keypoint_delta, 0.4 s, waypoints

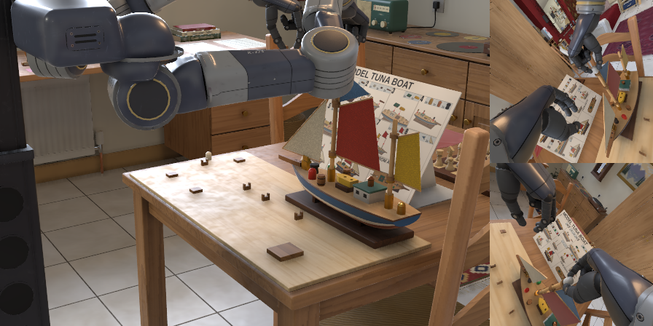R 198 287 1538, -3 100 2, 48 -1 88, 4, tips 15 33 124, 16 60 125, 7 44 67, -10 41 59, -22 41 53. L 101 278 1662, 17 98 -3, -97 18 15, 17, tips 15 -31 125, 24 -63 125, 6 -63 125, -10 -40 66, -21 -39 60. Base. Camera 651, 0 32 95, 100 1 0

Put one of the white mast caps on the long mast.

R500504500498500497502500504t500496500i500503500m500500501r500500500l501500501 L500500500504499499496501501t500500500i500500500m500500500r500500500l500500500 B500500500
